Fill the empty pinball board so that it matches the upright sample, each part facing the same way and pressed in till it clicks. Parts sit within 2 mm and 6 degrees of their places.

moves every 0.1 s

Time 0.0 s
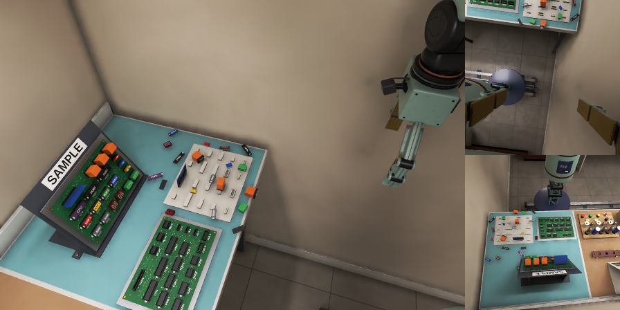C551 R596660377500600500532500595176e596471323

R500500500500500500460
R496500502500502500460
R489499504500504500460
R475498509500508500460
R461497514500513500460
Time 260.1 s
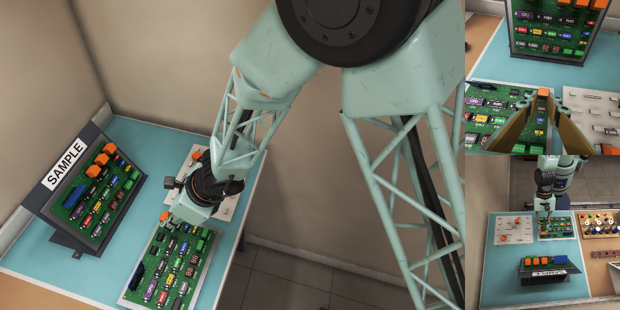C551 R454714364453587516532500595026e527532320

R500503499500499501500
hold
R500503500500500500500
R500503500
R500504500
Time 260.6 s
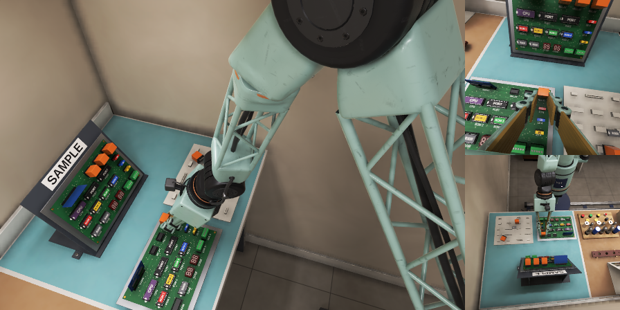C551 R454715364453587516531500595026e527532321

R500504500
R500505500
R500507500
R500508500
R499508500
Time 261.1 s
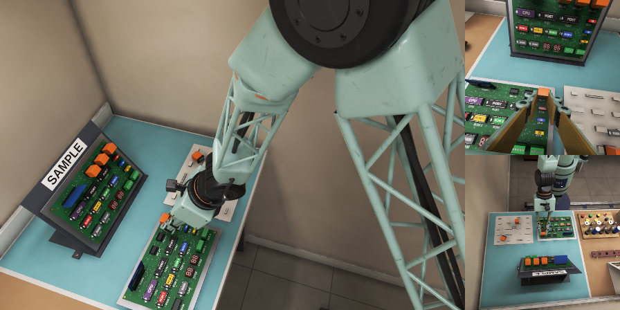C551 R454716364452586516531500595026e526533322

R499509500
R499510500
R499508500
hold
hold
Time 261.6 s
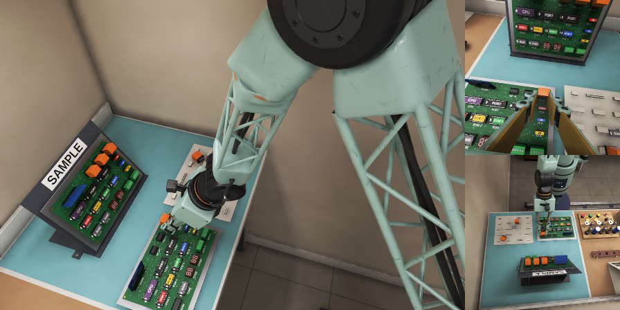C551 R454717364452586516531500595026e526533322

R500504500
R500501500500500499510
R500500500500500499506
hold
hold
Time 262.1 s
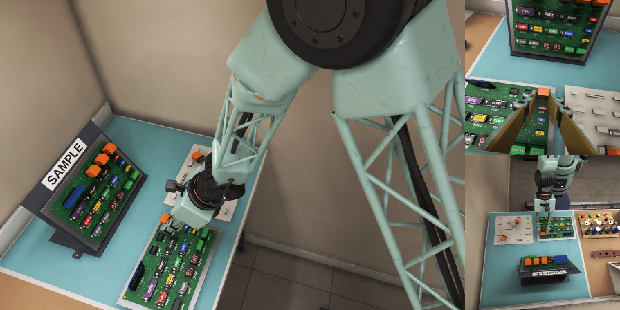C551 R454717364452587516531500595032e526533322

R500499500
R500493500
R500485500
R500476501
R500471502499500499500
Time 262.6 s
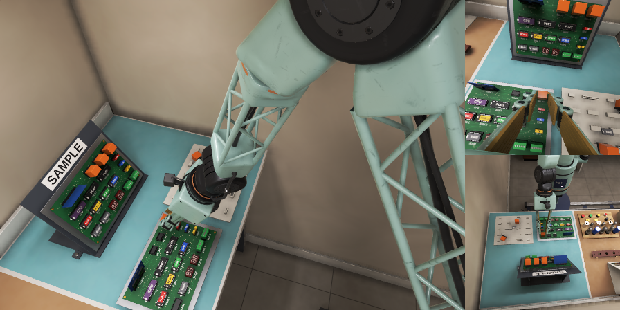C551 R454709364453587516531500595032e530529318

R502475505499501498503
R502486510499502498500
R501494512498502498500
R502495512498502498500
R503495513498502498500
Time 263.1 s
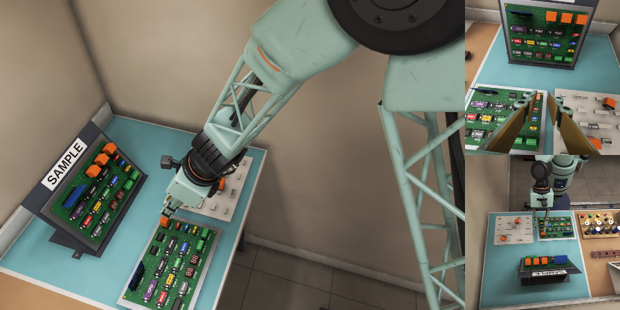C551 R456702369456589514534502594032e536525315

R503499515498502497500
R503501517498503496500
R503503517497503496500
R503503517498503497500
R503503517498504497500
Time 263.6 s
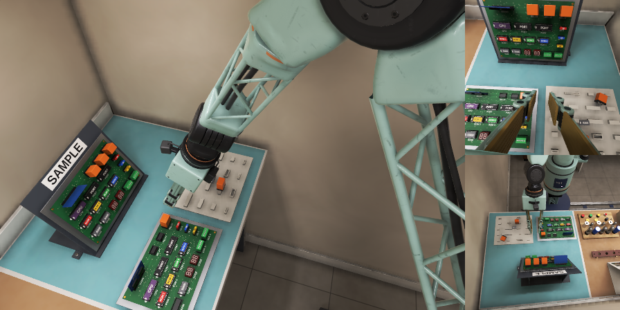C551 R458703379463592512539504592035e536527320

R504503520498504496500
R505504525497505495500
R506505528496505494500
R507505533496506493500
R507507540496508491500
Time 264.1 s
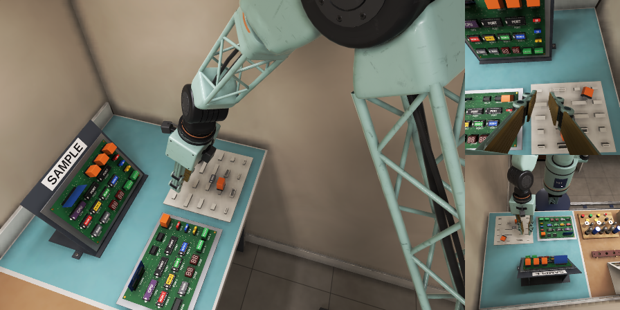C551 R461705394474596507548507587035e534533329

R509508544496509490500
R509508545497509490500
R509508544497509491500
R508509544497509490500
R508508542498508490500
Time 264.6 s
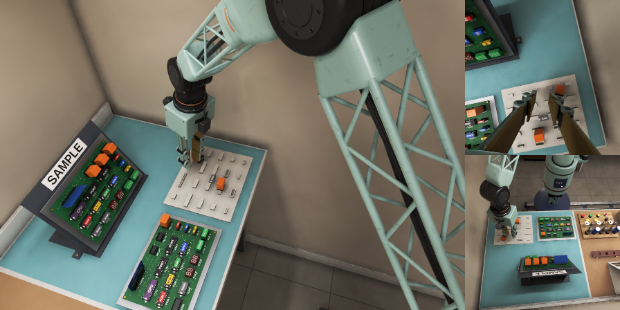C551 R466709418493600500563504578035e528546345

R506508539499507491500
R505508530500506494500
R503507519500504496500
R501503509501502498500
hold
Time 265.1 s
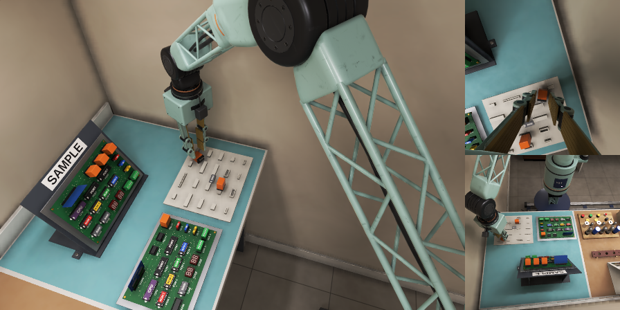C551 R469712430502600498569500572035e524557355

hold
hold
hold
hold
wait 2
R500506500
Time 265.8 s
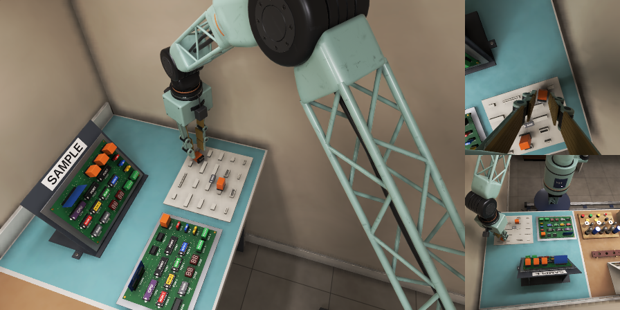C551 R469712430501600499569500572035e524557355

R501512500
R501515500
R500512500
R500508500
R500505500
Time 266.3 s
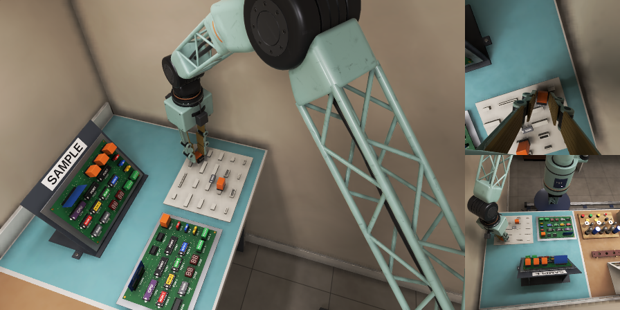C551 R469718430501600499569500572035e523559357

hold
hold
R500500500500500499489
hold
R500501500500500500500
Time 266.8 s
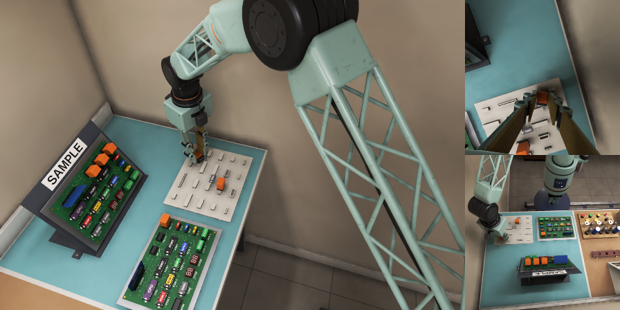C551 R469719430502600499569499572027e522560357

hold
R500500500
hold
hold
R500495499
R499489497500502500500
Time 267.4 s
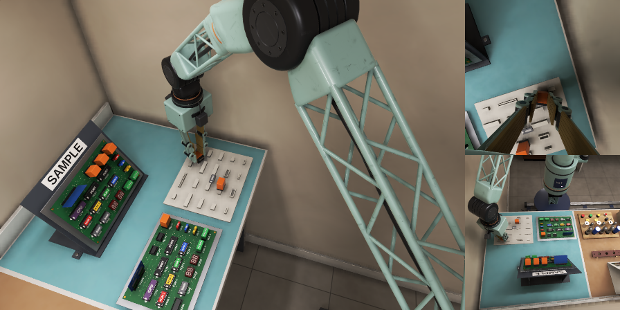C551 R469718430502600499569499572027e522559357

R494484490500506500500
R488483481500511500500
R480487468500518500500
R475494458500524500500
R471500452499527499500
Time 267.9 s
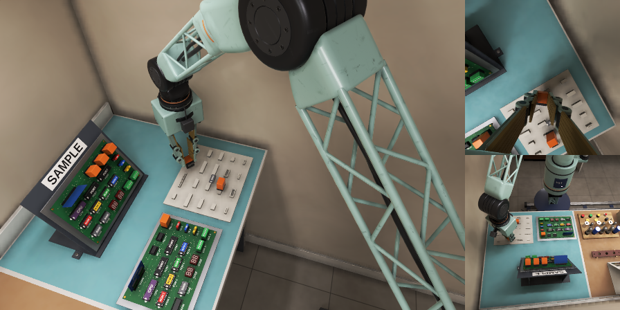C551 R461712417501600500586499551027e520553347

R470499450499528500500
R470500450498529501500
R470500450498529501500
R470500450498529501500
R470500450499529501500
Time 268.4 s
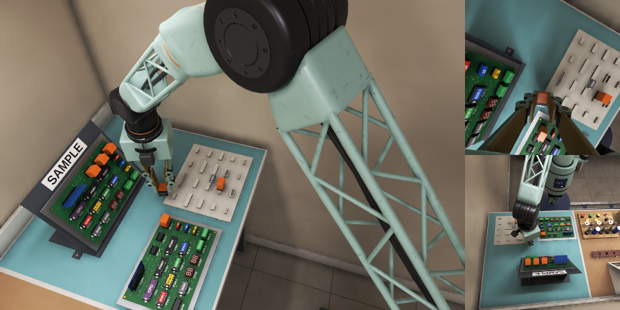C551 R444711390501600499600499498027e510549332

R470503450499529501500
R471507450498528501500
R474514455498525501500
R478519464498521501500
R485517476498515501500
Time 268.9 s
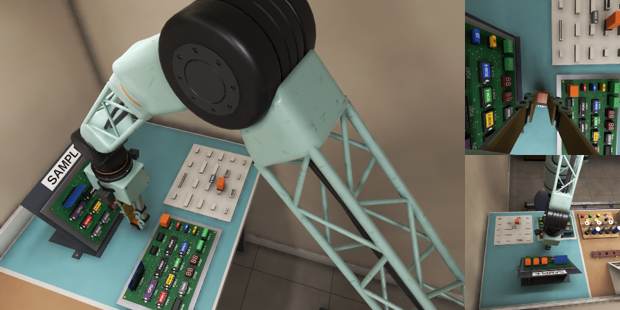C551 R429717365500600499587499451027e500550320

R492511487498508501500
R497505495499503502500
R499504499499501501500
hold
hold
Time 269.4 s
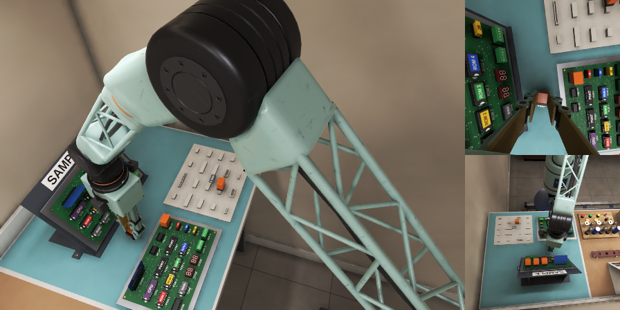C551 R426720361499600498583500444027e498551319

R500500501500500500510
R500500501500500500506
R500500500
hold
R500496500
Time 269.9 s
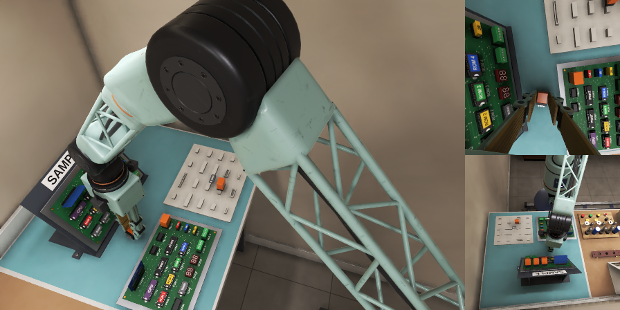C551 R426720361499600498583499444033e498551319

R500490500
R500481500500497501500
R500472501499492502500
R501473501496486503500
R501484501494479505500
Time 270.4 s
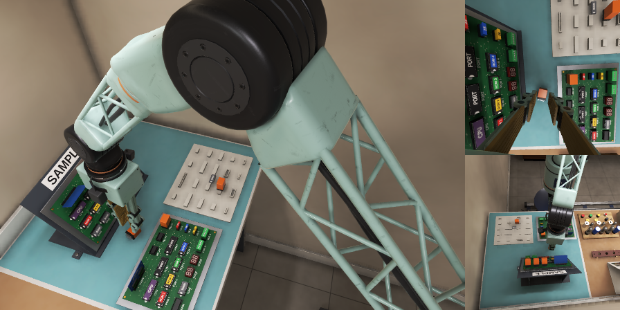C551 R427709361497600496589501455033e503546318

R500494502494474507500
R501497502494473508500
R501500502494473508500
R501501502494474509500
R501501501495474510500
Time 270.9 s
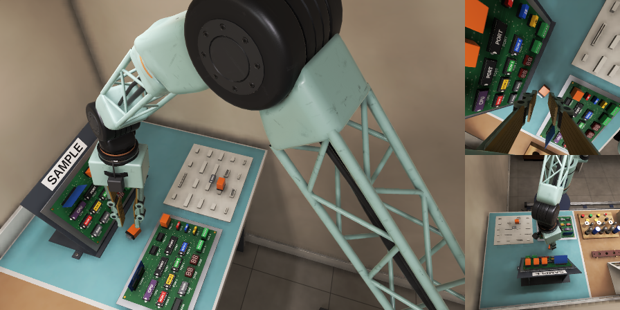C551 R427708362488598482599513502033e507546325

R501500501496474511500
R501501501496474512500
R501501502496474513500
R501501502497474514500
R501501502498474515500
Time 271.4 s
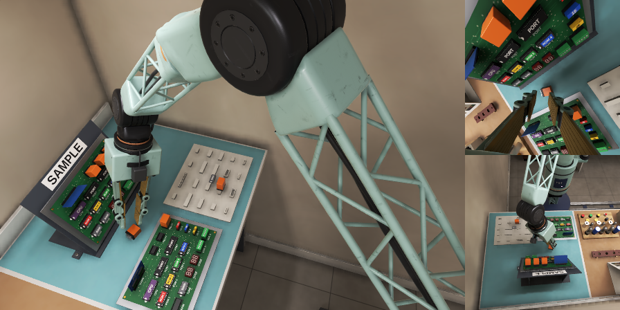C551 R428708363479592468581535547033e510549333

R501501501498474516500
R501501501498474517500
R501501501499474518500
R501502502500475519500
R501501502500475520500
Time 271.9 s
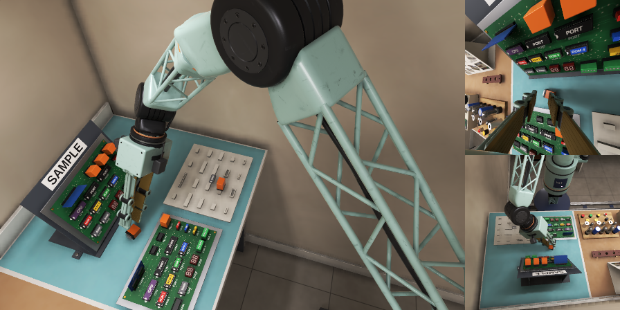C551 R428709364470584455535554577033e513554342

R501501502501476521500
R501502501501476522500
R501502501502476523500
R501501502502477524500
R501501501503478525500
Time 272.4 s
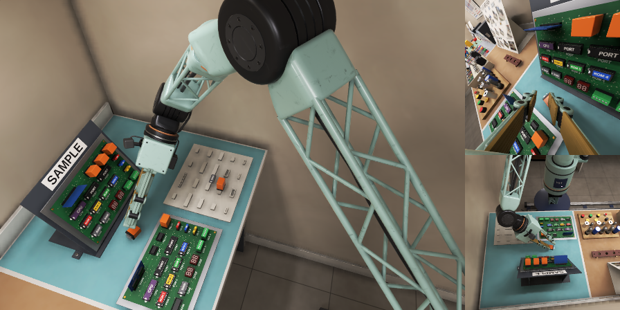C551 R428709364461572442475552582033e514562353

R501502501503478526500
R501503500504479527500
R500504501504480527500
R501507501504482528500
R500513501504484526500
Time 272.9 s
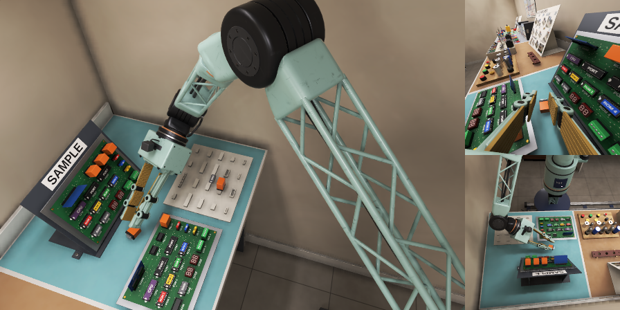C551 R429711365454556431426519565033e514573363

R501513501503489520500
R500510500502493513500
R500504500501497506500
R500502500
hold
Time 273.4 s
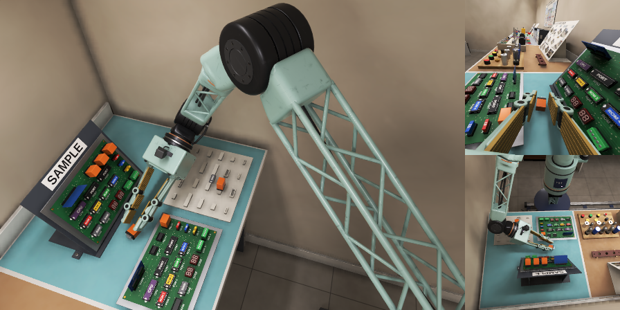C551 R429715365451549427417500555033e513581369

hold
hold
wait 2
R500506500
R500512500
R500515500
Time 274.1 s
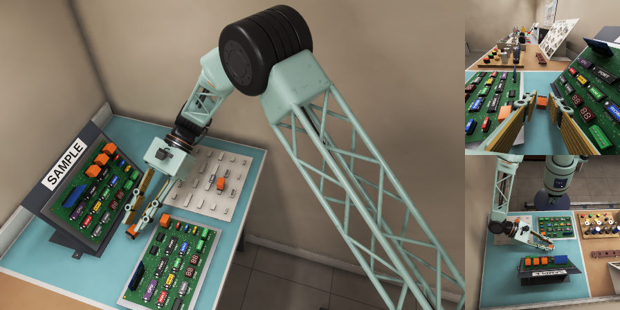C551 R429718365452549427417500556033e513582369

R500513500
R500509500
R500505500
hold
R500500500501500500490
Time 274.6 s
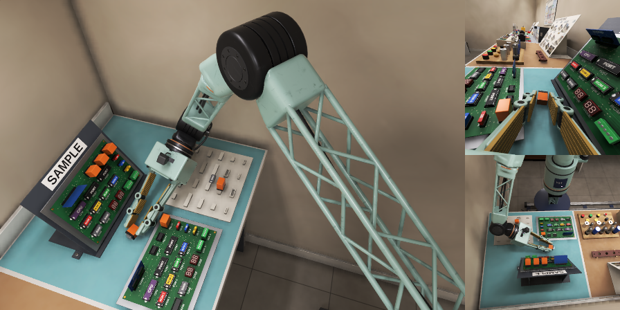C551 R429722365451549427417500556033e512585371

hold
hold
hold
hold
hold
R500494500500500499500
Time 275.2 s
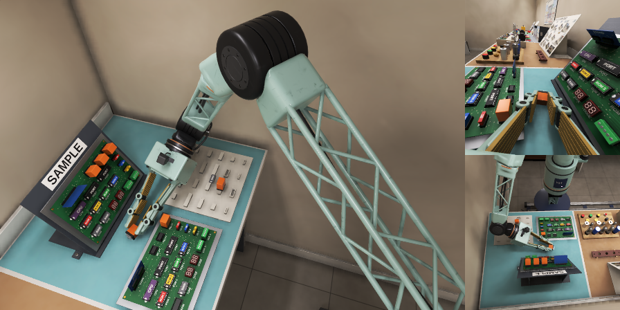C551 R429722365451549428417500556026e512585371

R501488499500500497490
R502482497500501491500
R503480496500502484500
R504484493502504476500
R505491492503505471500
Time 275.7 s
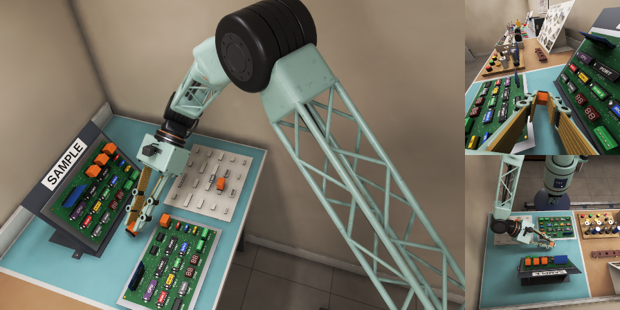C551 R431713363463561430423522560026e512574363

R505495490504506469500
R506497491505508469500
R506497491507509470500
R506496490509510471500
R505497490510510471500
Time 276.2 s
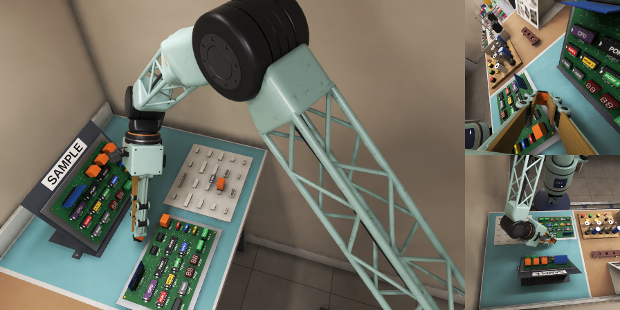C551 R434711358491581442457550575026e505565348

R505497490512511471500
R505498490513512471500
R506498488515513472500
R506499489517513474500
R506498488519513475500
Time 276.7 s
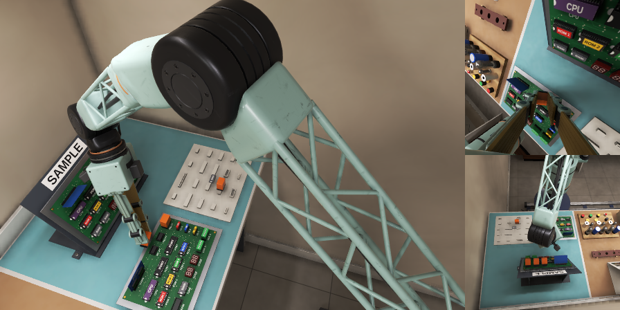C551 R437710352523590462502539592026e495562332

R506498488521514475500
R506499488521514477500
R505502490519511481500
R504505493515508486500
R503506496509505492500
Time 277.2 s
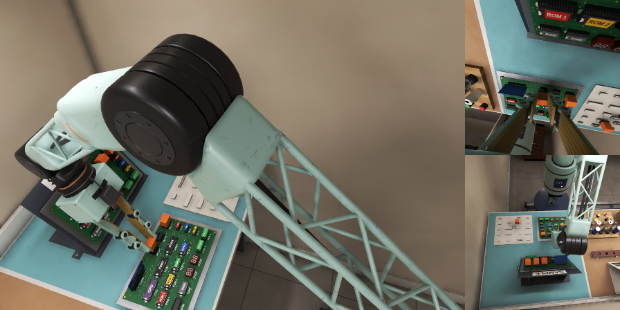C551 R439711347547587484530502595026e484565318

R502505498504502497500
hold
hold
hold
hold
hold
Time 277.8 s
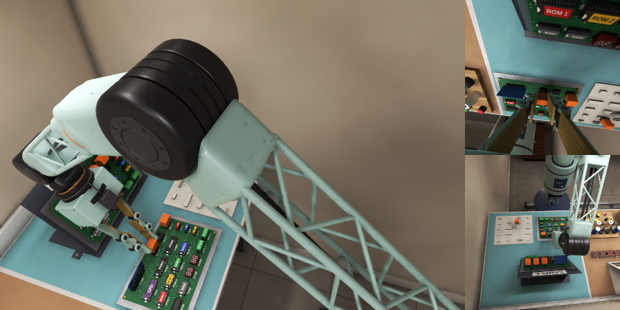C551 R440711347548587485531500595026e482565317

hold
R499501500500500499500
R499503501
R499504501
hold
R500503500
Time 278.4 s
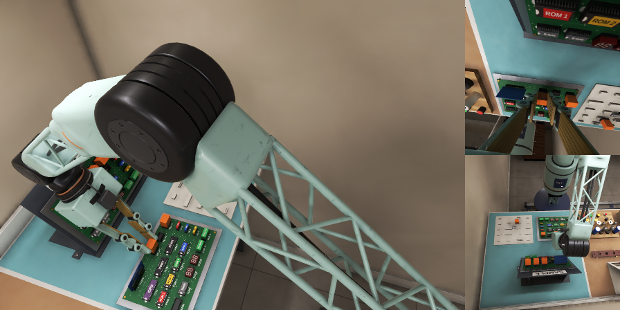C551 R439712347549586485531499595026e481567317

R500504500
R500504500
R500505500
R501506500
R501508499
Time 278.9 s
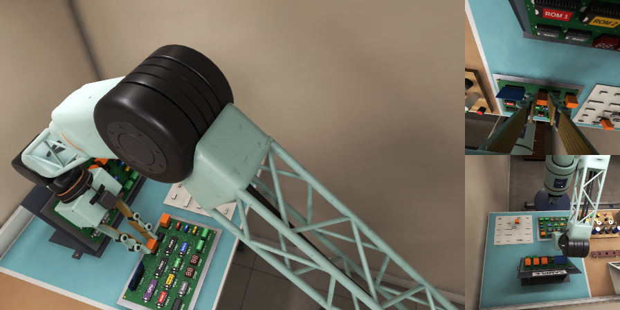C551 R439713347549586485531499595026e481568317

R501509499
R501510500
R502511500
R502512500
hold
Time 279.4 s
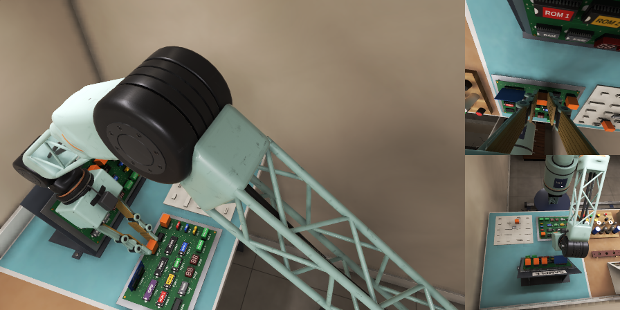C551 R439714347549586485531499595026e480568317

hold
R501505500
R501501500500500500510
R500500500500500500506
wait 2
R500499500
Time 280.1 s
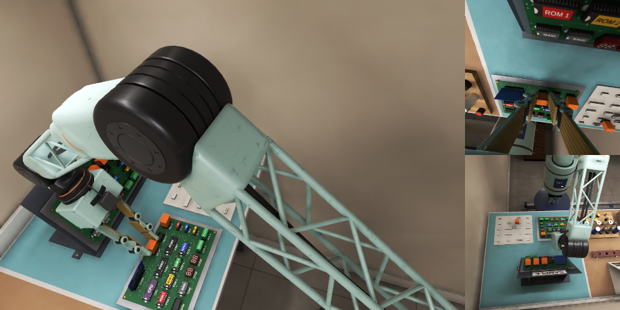C551 R439714347549586485531499595032e480568317

R500494500
R501487500
R503478502501502501500
R506474506503505501495
R514480515507511503500
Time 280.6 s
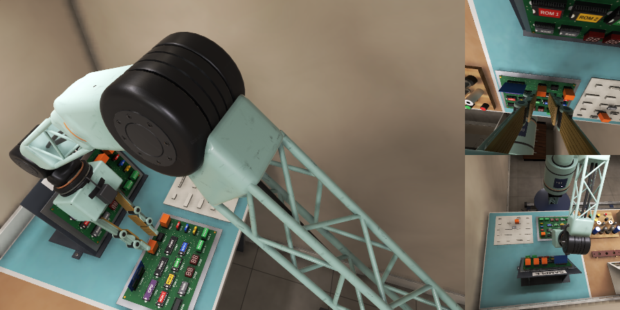C551 R441705348547587485534498594032e485562316

R522492524511518504500
R531498534514525505500
R535502539515530506500
R539503541515532507500
R539503541515533508500
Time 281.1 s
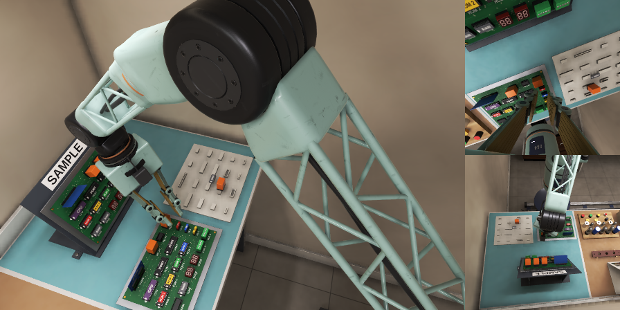C551 R458704366532594488575483564027e504549324

R538503541514533508500
R538503541513533509500
R538504541512534509500
R538503540510533509500
R535504537508531509500
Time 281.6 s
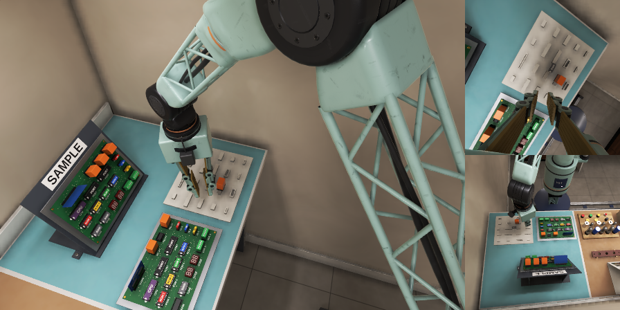C551 R479707388511599495599489502027e527538332

R532503533506528508500
R522502524504520505500
R513501515503511503500
R505501506502505501500
R502500501
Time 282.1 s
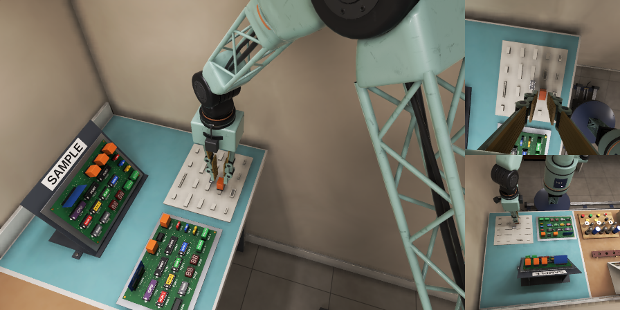C551 R490708399499600499595500469027e538535336

hold
hold
hold
hold
hold
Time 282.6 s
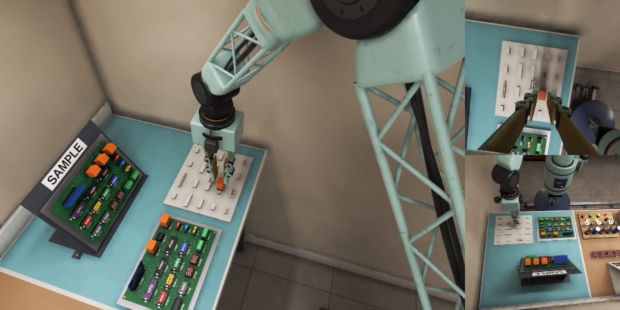C551 R490708399500600499595500469027e537535336

R500506500
R500512500
R500515500
R501513499
R500508500
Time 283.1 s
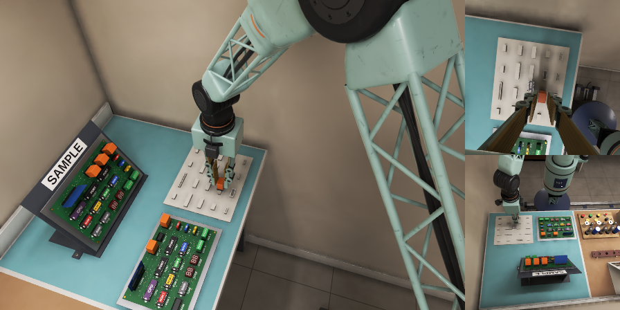C551 R490714398500600499595500469027e535538339

R500504501
R500501500
R500501500500500500489
hold
hold
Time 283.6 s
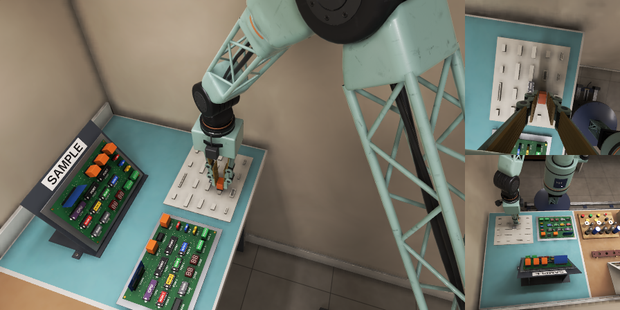C551 R490714399500600499595500469020e535538339

hold
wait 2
R500498500
R500497500
R500496500
R500497500
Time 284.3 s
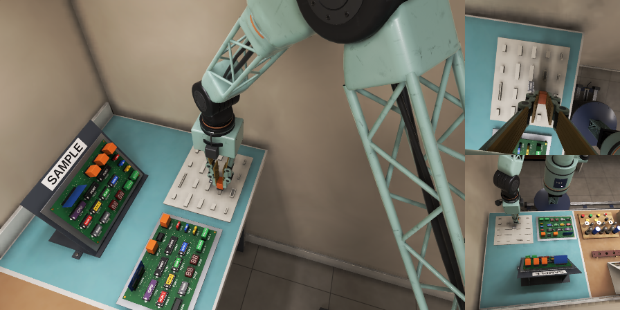C551 R490714399500600499595500469019e535538339

R500498500
hold
hold
R500491500
R500482500501500500490
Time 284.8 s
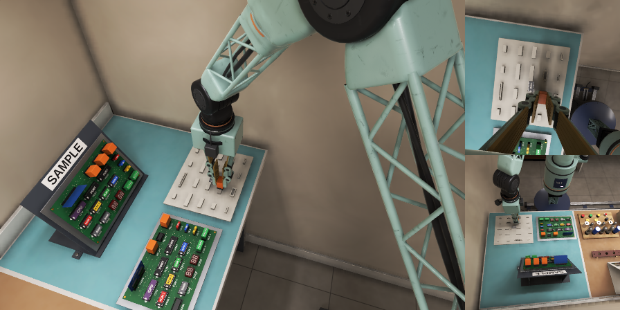C551 R490711399501600499595499469019e535538338

R499469498
R495460495
R487463487500500501500
R477474477
R466486466
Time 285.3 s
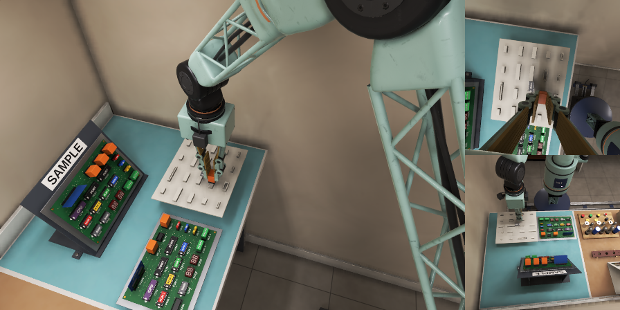C551 R483695391501600499595499469019e538530328

R459492458
R456497455
R456497454
R455498454
R457502456
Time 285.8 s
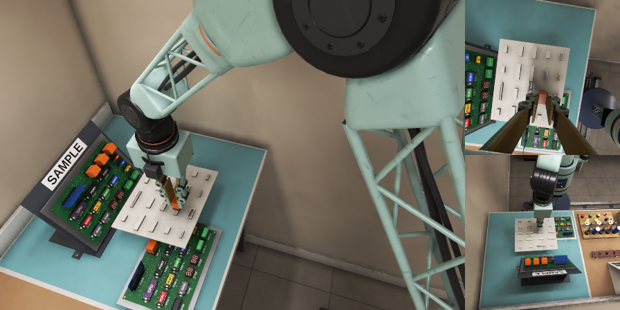C551 R458694367502600500595498469019e526529314

R463512462
R471520469
R482527481
R488530491
R490534495
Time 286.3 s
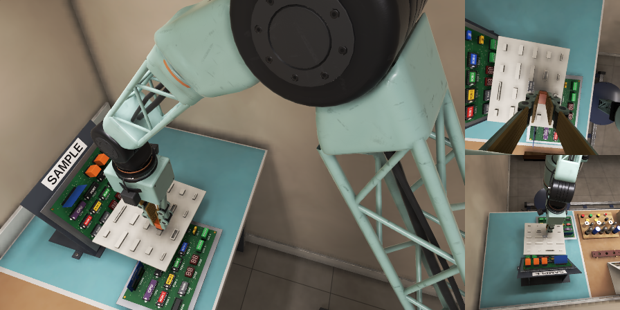C551 R450700357502600502594498465019e517533310

R497501500500500500500 B500500500
hold
hold
hold
hold
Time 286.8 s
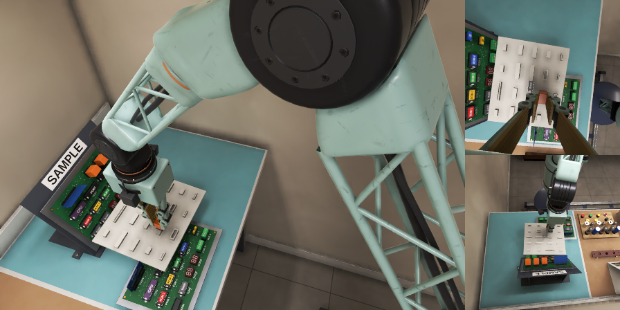C551 R449700357502600503593499464019e518532309

hold
R499501501
R500501501
R501501502
R501501502
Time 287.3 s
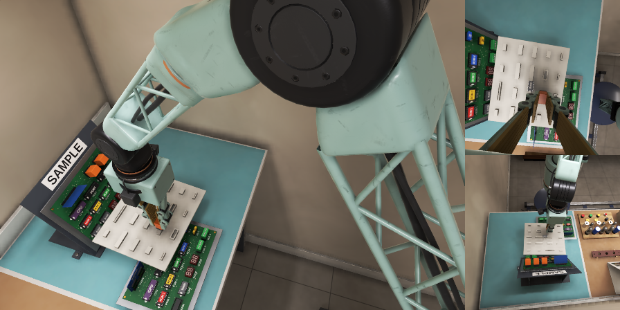C551 R450700357502600503593499464019e518532309

R502500503499499499500
R504499504
R506498504
R507496505
R509494506
